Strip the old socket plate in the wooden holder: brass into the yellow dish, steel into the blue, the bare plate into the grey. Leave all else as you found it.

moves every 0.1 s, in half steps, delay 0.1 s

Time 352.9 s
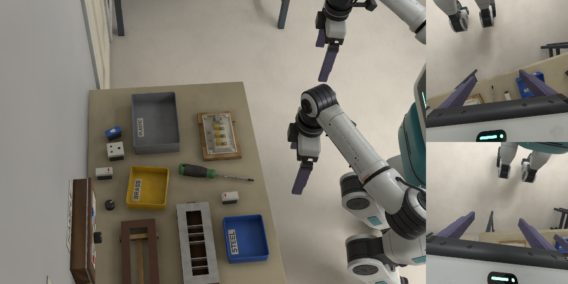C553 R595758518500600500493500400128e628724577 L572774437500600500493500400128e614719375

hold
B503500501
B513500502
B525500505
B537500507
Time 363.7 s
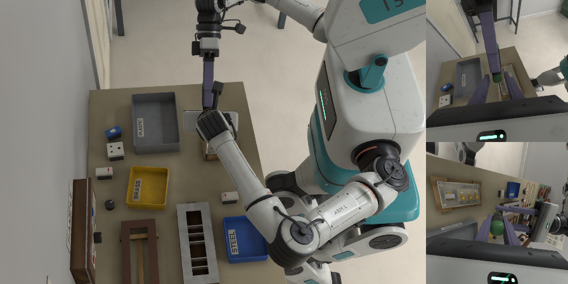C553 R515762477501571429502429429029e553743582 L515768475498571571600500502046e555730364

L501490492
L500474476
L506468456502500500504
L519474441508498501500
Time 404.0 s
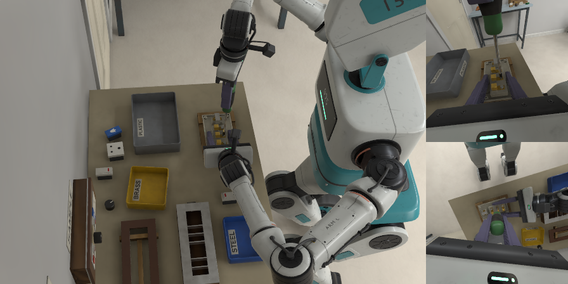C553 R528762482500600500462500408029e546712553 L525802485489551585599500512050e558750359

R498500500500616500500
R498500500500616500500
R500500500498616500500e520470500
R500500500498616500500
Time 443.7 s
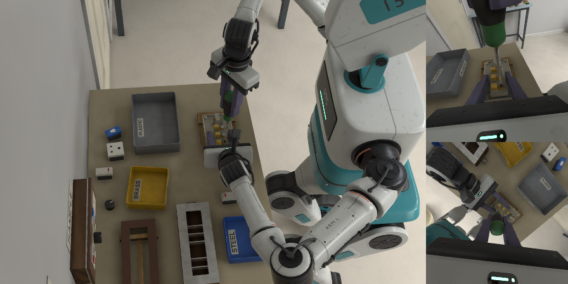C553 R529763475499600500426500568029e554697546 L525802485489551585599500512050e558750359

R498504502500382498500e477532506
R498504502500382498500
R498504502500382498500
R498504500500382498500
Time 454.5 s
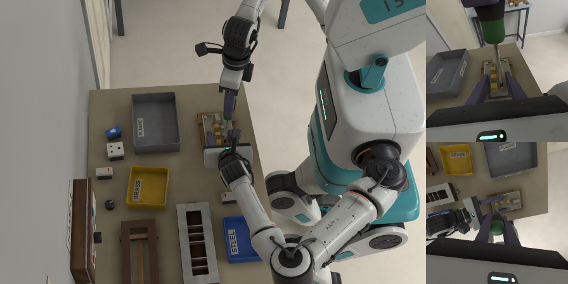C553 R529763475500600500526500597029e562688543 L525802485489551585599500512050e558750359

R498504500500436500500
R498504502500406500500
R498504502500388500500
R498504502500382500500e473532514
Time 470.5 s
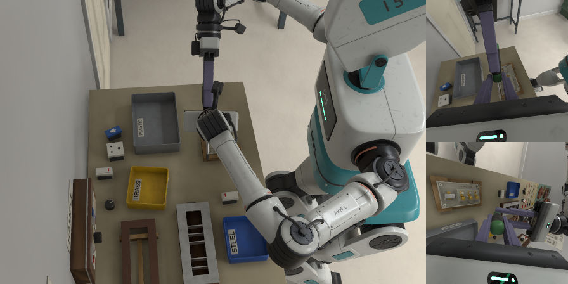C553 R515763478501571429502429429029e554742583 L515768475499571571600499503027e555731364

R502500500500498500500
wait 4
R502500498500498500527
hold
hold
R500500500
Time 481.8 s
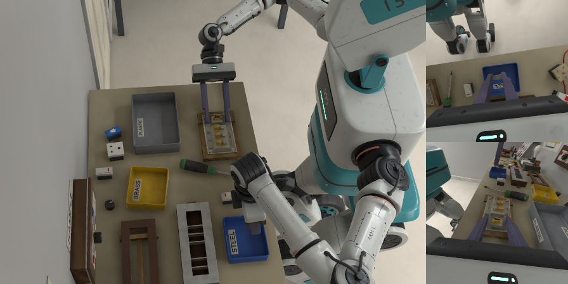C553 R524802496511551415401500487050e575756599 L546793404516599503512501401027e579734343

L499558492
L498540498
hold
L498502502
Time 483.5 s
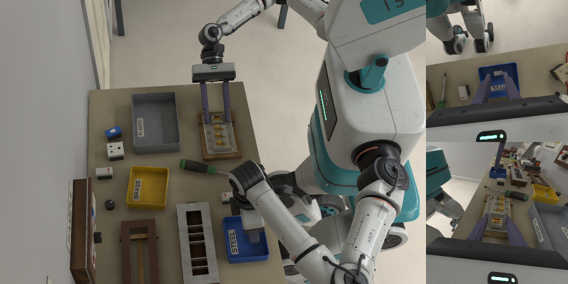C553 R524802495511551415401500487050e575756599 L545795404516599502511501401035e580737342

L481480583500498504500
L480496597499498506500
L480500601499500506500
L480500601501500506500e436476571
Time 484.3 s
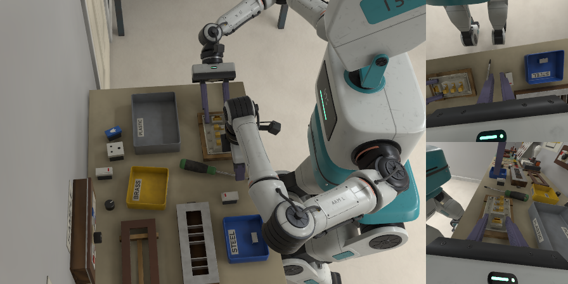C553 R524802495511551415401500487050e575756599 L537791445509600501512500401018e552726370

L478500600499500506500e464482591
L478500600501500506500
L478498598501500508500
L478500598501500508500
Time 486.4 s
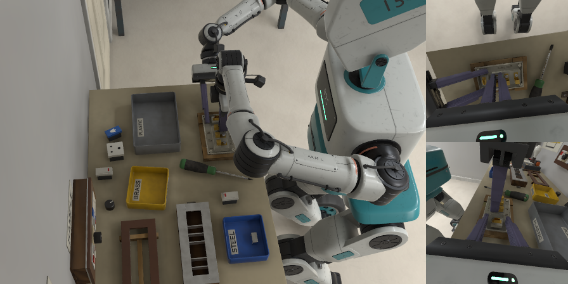C553 R524802496511551415401500487050e575756599 L528799489500600500513500401008e540727415

L498470500
L500470500
L500478500
Le504488504
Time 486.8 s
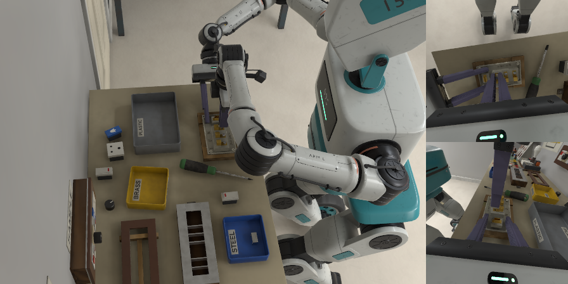C553 R524802496511551415401500487050e575756599 L528794489500600500513500401008e540724414

hold
hold
hold
hold
L500490480
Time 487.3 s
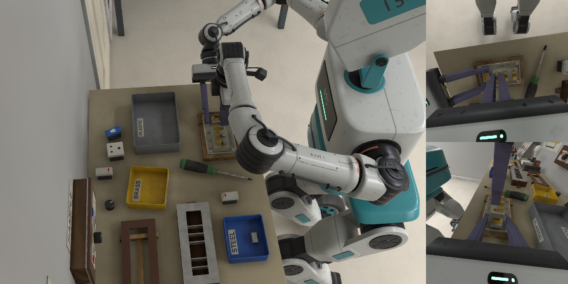C553 R524802496511551415401500487050e575756599 L528793489500600500513500401008e541723415

L504482456
L506484428
L508490410
L508496402e518492407
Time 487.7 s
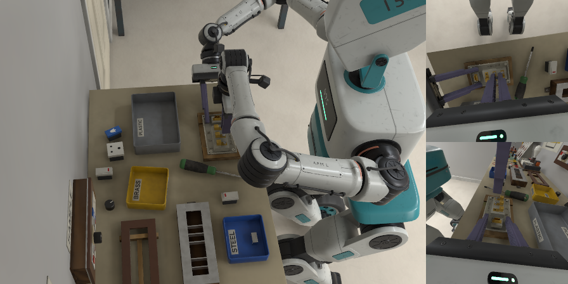C553 R524802496511551415401500487050e575756599 L529789477499600501513501401008e541722405

L510500401498502498500
L511500399
L511500399
L510502401
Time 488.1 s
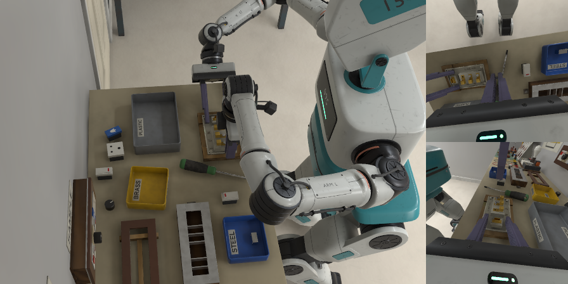C553 R524802496511551415401500487050e575756599 L531789455500600501512501401008e546722383

L508502400
L508502400e555510416
L508500400498502500500
L508500400
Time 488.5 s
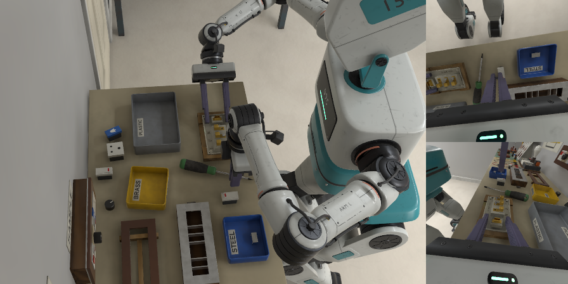C553 R524802496511551415401500487050e575756599 L534789432500600501512501401008e557725363

L508500400
L508502400
L510504401
L510510406e572520456
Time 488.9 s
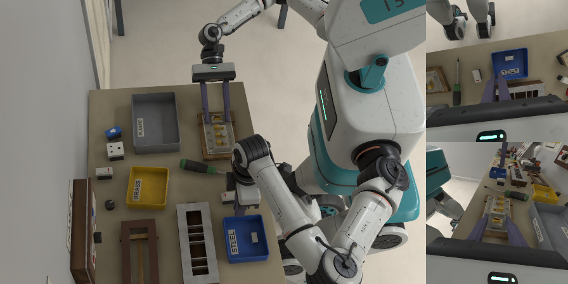C553 R524802496511551415401500487050e575756599 L536789410499600501511501401008e573730348

L507520416
L503542444
L502562474
L501560494
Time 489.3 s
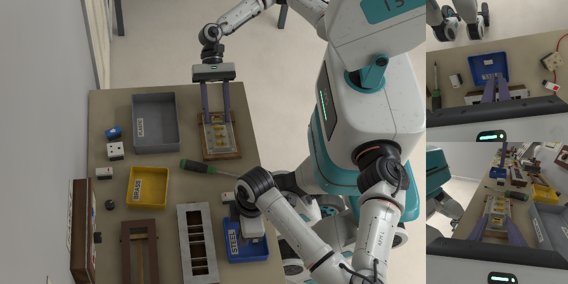C553 R524802496511551415401500487050e575756599 L538796395500600501511501401008e588736339

L498548498
L498526500
hold
hold
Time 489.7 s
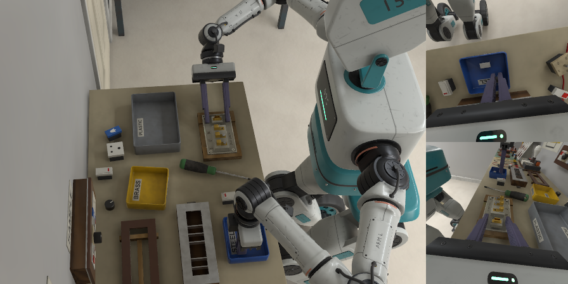C553 R524802496511551415401500487050e575756599 L538804394500600500511500401008e588739339

hold
L498502500500500500510
hold
hold
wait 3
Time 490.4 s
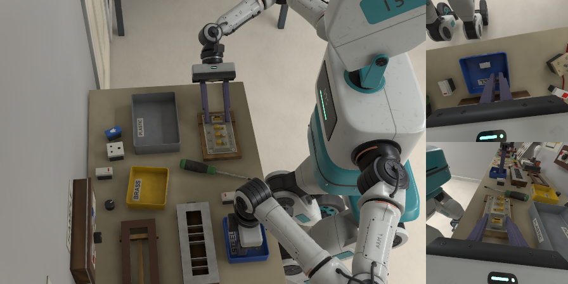C553 R524802496511551415401500487050e575756599 L538805394500600500511500401018e588739339

L500488502
L500466502
L497448512
L495438534
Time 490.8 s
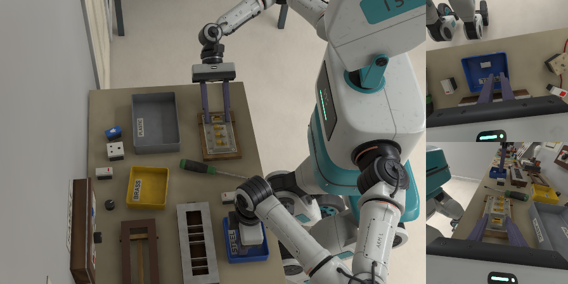C553 R524802496511551415401500487050e575756599 L538801394500600500511500401018e588739339

L493450560e449464528
L489476583e432462540
L488496595
L490502599
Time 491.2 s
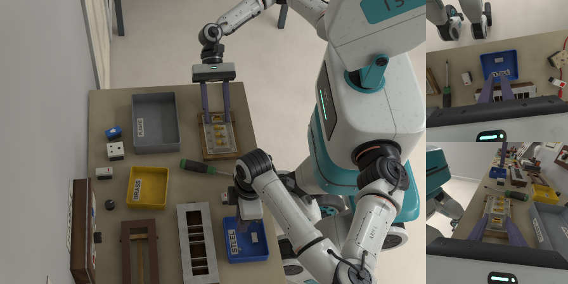C553 R524802495511551415401500487050e575756599 L537791407499600500511500401018e578732345

L489500601
L487500601
L488500599e438476575
L490500599
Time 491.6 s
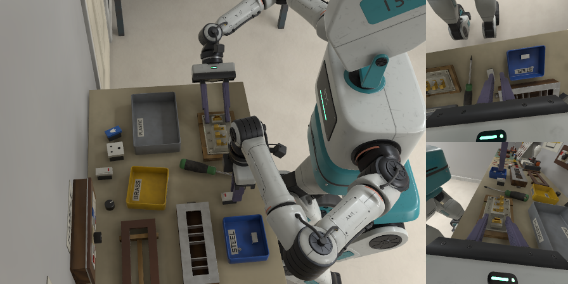C553 R524802495511551415401500487050e575756599 L534791429500600499511499401018e560727359

L490500599502498500500
L488500599
L488500599
L488500599e468488592
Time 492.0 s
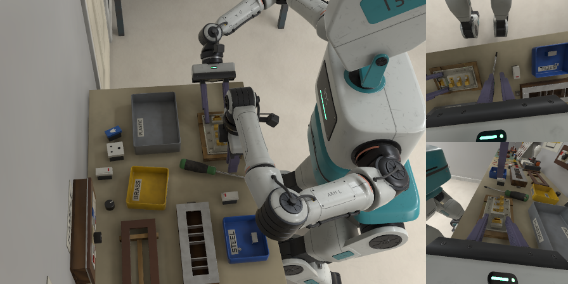C553 R524802495511551415401500487050e575756599 L532790451500600499512499401018e548723378

L488500599
L488500599
L491512586
L493532558
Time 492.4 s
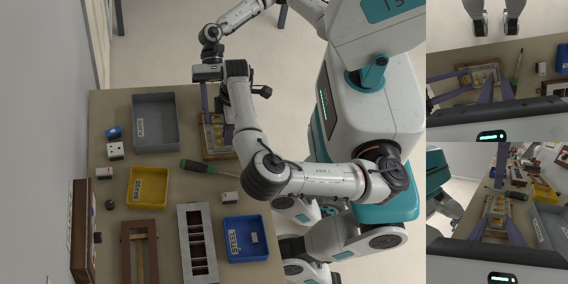C553 R524802495511551415401500487050e575756599 L530790473500600499512499401018e542722400

L494544530
L495542512
L498528502
L500512500
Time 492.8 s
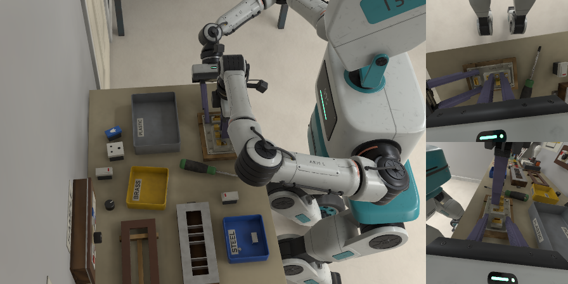C553 R524802496511551415401500487050e575756599 L529798482500600500512500401018e540726408

L500504500
hold
L498500500500500500490
L498500500
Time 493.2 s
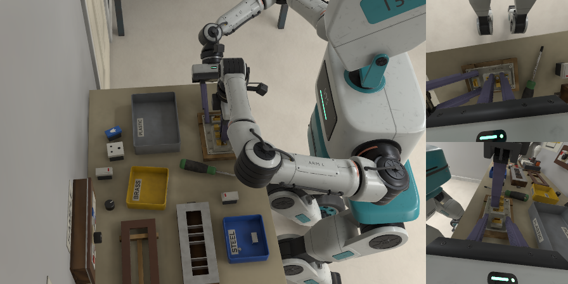C553 R524802496511551415401500487050e575756599 L529800482500600500512500401018e540727408

hold
hold
L498494500
L498480500500500500497
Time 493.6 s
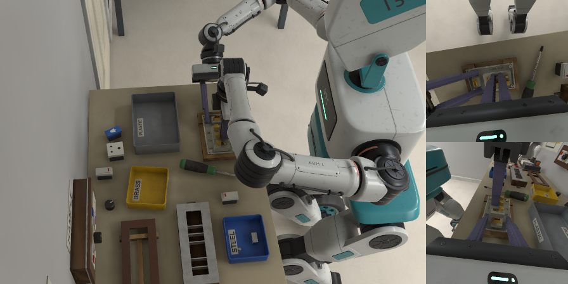C553 R524802496511551415401500487050e575756599 L529799482500600500512500401008e540727408

L498472500
L500470500
L500478500
L498490500
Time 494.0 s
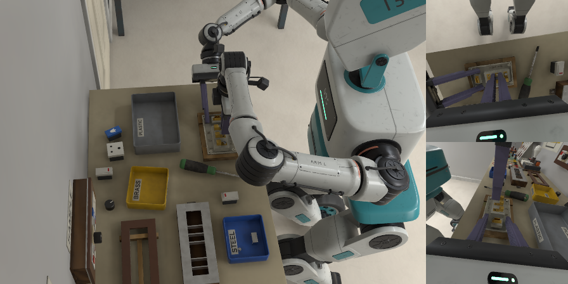C553 R524802496511551415401500487050e575756599 L529793482499600500512500401008e540724408

hold
L500502502
hold
L501496490
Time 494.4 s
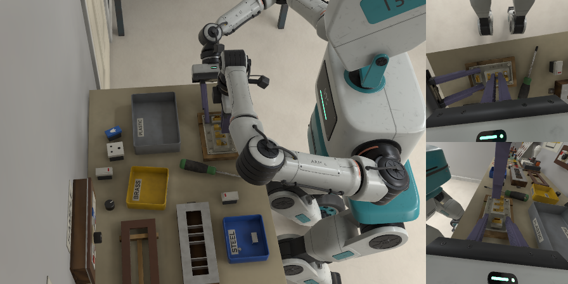C553 R524802496511551415401500487050e575756599 L529793482500600500512500401008e540723408

L503486468
L505482442e511486443
L505486416e517488421
L508494402e522498409
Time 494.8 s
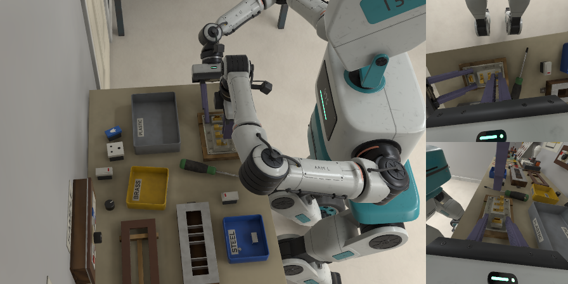C553 R524802496511551415401500487050e575756599 L530790473499600500512500401008e542722401

L511500399e528504406
L509500398e534508408
L509500396e542510409
L509500396498502498500e548512412
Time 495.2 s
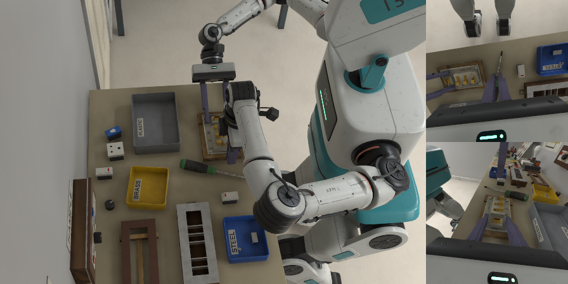C553 R524802496511551415401500487050e575756599 L532789450499600501512501401008e548722379

L511502399e553514416
L511502399
L509500398
L508504400
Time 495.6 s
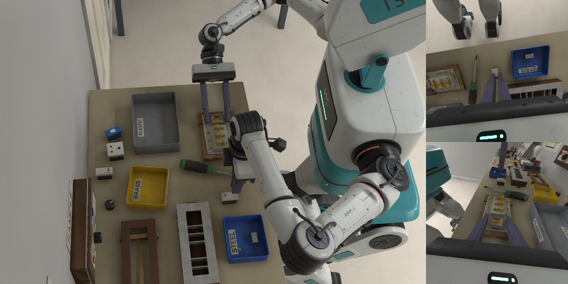C553 R524802496511551415401500487050e575756599 L535789427500600501511501401008e561726359

L508514404
L506532424
L504554458
L501562484e511518491
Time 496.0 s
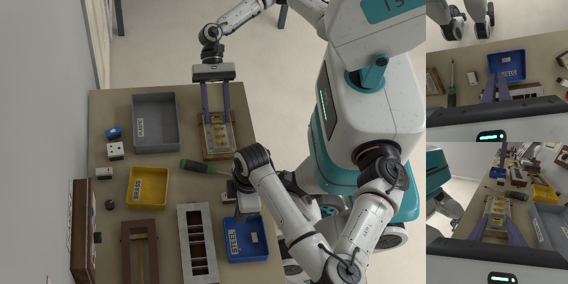C553 R524802496511551415401500487050e575756599 L537794409500600501511501401008e576733346

L499556494
L498538498
L500518500
L500504502
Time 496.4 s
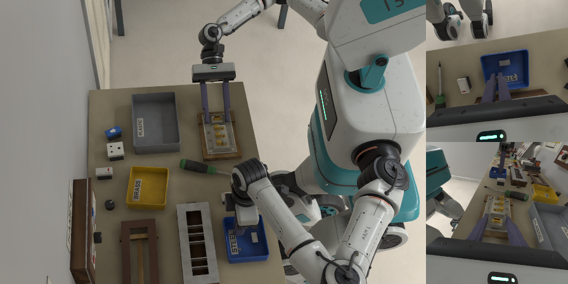C553 R524802496511551415401500487050e575756599 L537805407500600500511500401008e577736344

L498500502
hold
L498500500500500500510
hold
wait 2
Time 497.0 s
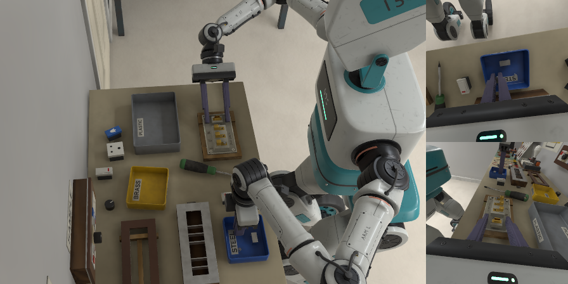C553 R524802496511551415401500487050e575756599 L537805407500600500511500401008e577737344

hold
hold
L498488500
L498464500
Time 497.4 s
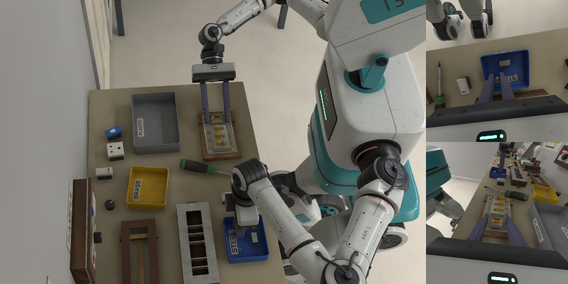C553 R524802496511551415401500487050e575756599 L537804407500600500511500401018e577737344

L497446514
L495438536
L493452562e452460540
L491478586
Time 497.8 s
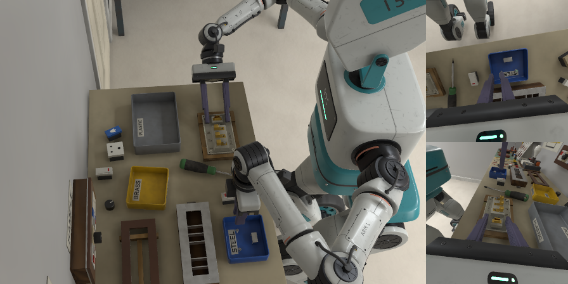C553 R524802495511551415401500487050e575756599 L536792413500600500511500401018e574733346

L490496599
L489500603
L489500603
L487500601
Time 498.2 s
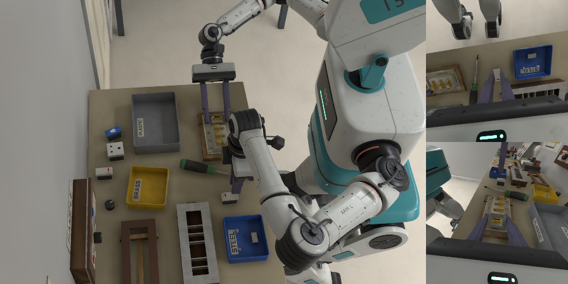C553 R524802495511551415401500487050e575756599 L534791435500600499511499401018e559726361

L487500601e450484590
L489500601502498500500e458484591
L487500601e464490593
L487500601e472490594
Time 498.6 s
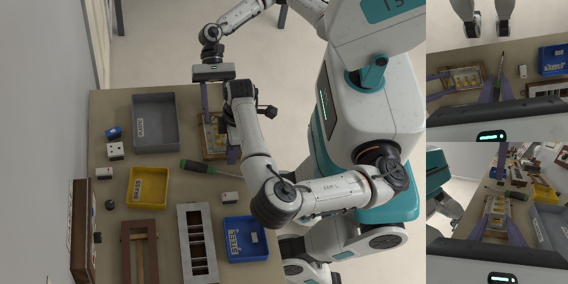C553 R524802495511551415401500487050e575756599 L532790457501600499512499401018e547723382

L491512588e479498583
L493530562e483514557
L493542536
L495542514
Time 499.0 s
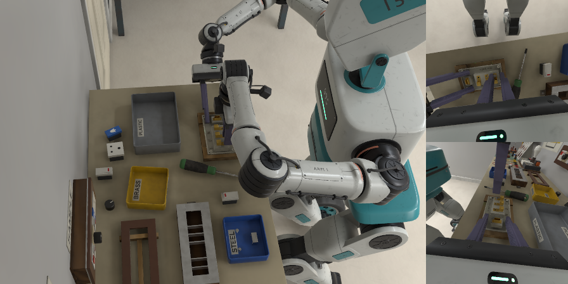C553 R524802496511551415401500487050e575756599 L530795474501600499512499401018e542723400

L498530502
hold
hold
L500502500
